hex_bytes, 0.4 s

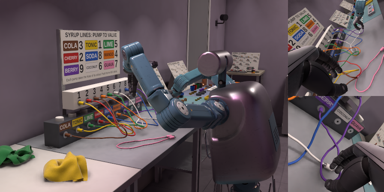R 142 453 1956, 2 100 4, -60 -2 80, 24, tips 15 27 124, 24 66 125, 6 67 125. L -44 232 1372, 0 98 19, 16 19 -97, 25, tips 15 -27 124, 24 -67 126, 6 -67 125. Base. Camera 520, 0 18 98, 100 0 0

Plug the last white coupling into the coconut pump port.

7D581D6ED80A8097E4BEE800800800800800800800800800800800800800800800BDC800800800800800800800800800800800800
